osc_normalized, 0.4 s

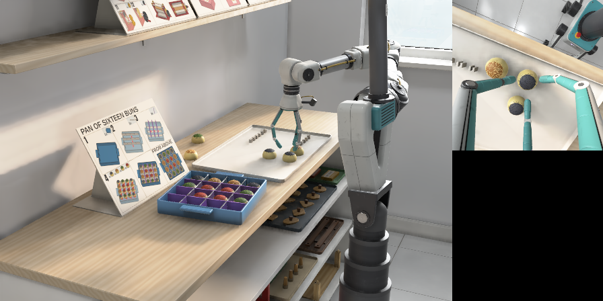R 438 -290 65, 0 0 -100, 2 100 0, 56, tips 0 -34 199, 29 17 199, -30 17 200. Base. Camera -609 1709 821, 53 -79 -33, -83 -55 0

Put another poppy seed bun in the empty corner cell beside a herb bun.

[0.005, -0.001, -0.134, 0.000, 0.000, 0.000, 0.36, 0.000, 0.000, 0.000, 0.000, 0.000, 0.000, 0.000, 0.000, 0.000, 0.000, 0.000, 0.000]
